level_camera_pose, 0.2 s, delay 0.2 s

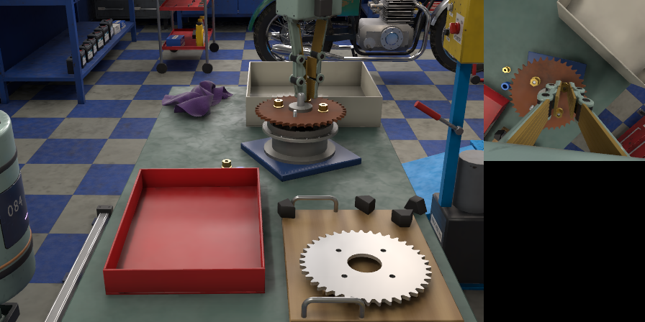R 140 415 1327, 0 100 0, 87 0 50, 16. Camera 561, 0 41 91, 100 1 0
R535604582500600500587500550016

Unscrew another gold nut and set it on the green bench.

R535604582500600500537500593009
